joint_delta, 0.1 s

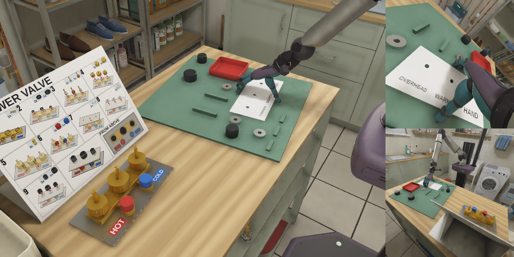R joints 56 54 37 109 -15 -2 -34, 527 -135 874, 0 5 -100, 98 18 1, 96, tips 15 -29 113, 21 122 114, 4 123 115, -13 123 111, -29 119 90. Torso joints 742. Base. Camera 117 830 1577, 45 -62 -64, -81 -59 0

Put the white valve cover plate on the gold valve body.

Rt500508506i500495504m500495504r500496503l501496504 B500500500
